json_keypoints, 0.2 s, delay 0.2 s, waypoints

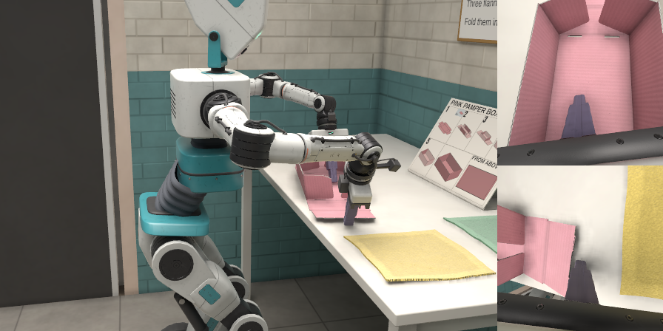R 359 -356 17, 10 47 -88, -19 -86 -48, 0. L 456 -3 19, 0 -43 -90, -100 1 -1, 0. Base. Camera -202 -1582 536, 22 94 -27, 97 -22 1
{"right": {"points": [347.6, -411.8, 122.2, 361.4, -347.3, 21.5, 357.6, -364.5, 12.0]}, "left": {"points": [455.6, 48.9, 127.1, 445.8, -2.6, 18.7, 465.7, -2.9, 18.8]}, "base": [0.0, 0.0, 0.000]}

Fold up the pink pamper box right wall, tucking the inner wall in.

{"right": {"points": [354.3, -389.1, 127.4, 364.0, -340.1, 17.9, 360.0, -358.5, 11.1]}, "left": {"points": [456.6, 48.6, 120.8, 445.3, -1.6, 11.9, 466.3, -1.9, 11.9]}, "base": [-0.4, 0.0, 0.000]}
